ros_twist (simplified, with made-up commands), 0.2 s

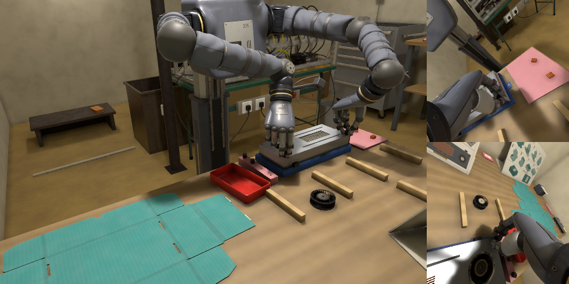R 508 -135 73, -1 0 -100, 75 -66 -1, 3, tips 15 37 124, 24 56 126, 6 53 124, -9 40 61, -20 39 56. L 517 122 72, 1 0 -100, 100 -5 1, 3, tips 15 -37 124, 24 -53 125, 6 -57 125, -10 -40 60, -21 -40 54. Base. Camera 1061 -686 468, -78 46 -43, 53 85 -4

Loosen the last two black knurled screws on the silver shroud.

right_twist: {linear: {x: -0.002, y: 0.001, z: 0.003}, angular: {x: 0.04, y: 0.01, z: 1.92}}
right_gripper: {position: 0.000}
right_thumb: {thumb_x: 0.000, thumb_y: 0.000, thumb_z: 0.000}
right_index: {index_x: 0.000, index_y: 0.000, index_z: 0.000}
right_middle: {middle_x: 0.000, middle_y: 0.000, middle_z: 0.000}
right_ring: {ring_x: -0.005, ring_y: -0.001, ring_z: -0.012}
right_little: {little_x: -0.004, little_y: 0.000, little_z: -0.008}
left_twist: {linear: {x: -0.002, y: 0.000, z: 0.000}, angular: {x: -0.03, y: 0.00, z: 1.91}}
left_gripper: {position: 0.000}
left_thumb: {thumb_x: -0.005, thumb_y: 0.013, thumb_z: 0.009}
left_index: {index_x: 0.003, index_y: -0.008, index_z: 0.001}
left_middle: {middle_x: 0.002, middle_y: -0.005, middle_z: 0.005}
left_ring: {ring_x: 0.000, ring_y: -0.004, ring_z: -0.008}
left_little: {little_x: -0.001, little_y: -0.005, little_z: -0.009}
cmd_vel: {linear: {x: 0.000, y: 0.000}, angular: {z: 0.00}}
